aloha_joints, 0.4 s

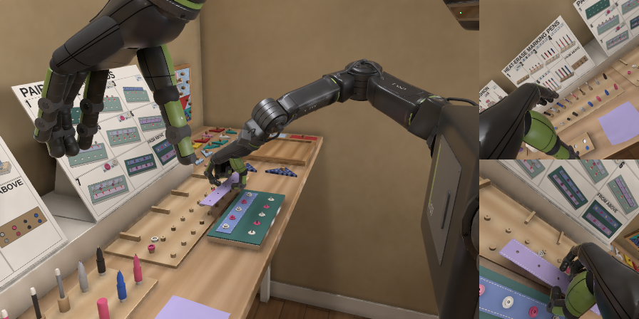R joints 111 52 -115 109 -117 61 -109, 533 -234 42, 0 0 -100, 100 -8 0, 16, tips 17 25 107, 18 68 108, 6 44 66, -10 42 59, -21 40 53. L joints -4 133 33 103 119 -69 35, 424 285 327, 0 0 -100, -100 0 0, 96, tips 15 12 123, 21 -106 124, 4 -106 125, -13 -107 122, -28 -104 102. Torso joints 334. Base. Camera 214 566 435, 31 -89 -34, -94 -33 0
[-0.064, 2.324, 0.580, 1.803, 2.073, -1.209, 0.606, 1.00, 0.015, 0.012, 0.123, 0.021, -0.106, 0.124, 0.004, -0.106, 0.125, -0.013, -0.107, 0.122, -0.028, -0.104, 0.102, 1.930, 0.913, -2.015, 1.906, -2.036, 1.063, -1.907, 0.17, 0.017, 0.025, 0.107, 0.018, 0.068, 0.108, 0.006, 0.044, 0.066, -0.010, 0.042, 0.059, -0.021, 0.040, 0.053, 0.334, 0.000, 0.000, 0.000]

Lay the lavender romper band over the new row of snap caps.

[-0.064, 2.325, 0.581, 1.800, 2.074, -1.210, 0.605, 1.00, 0.015, 0.012, 0.123, 0.021, -0.106, 0.124, 0.004, -0.106, 0.125, -0.013, -0.107, 0.122, -0.028, -0.104, 0.102, 1.969, 0.944, -2.030, 2.115, -2.083, 1.129, -1.792, 0.01, 0.018, 0.028, 0.106, 0.018, 0.065, 0.107, 0.006, 0.044, 0.066, -0.010, 0.042, 0.058, -0.021, 0.040, 0.053, 0.333, 0.000, 0.000, 0.000]
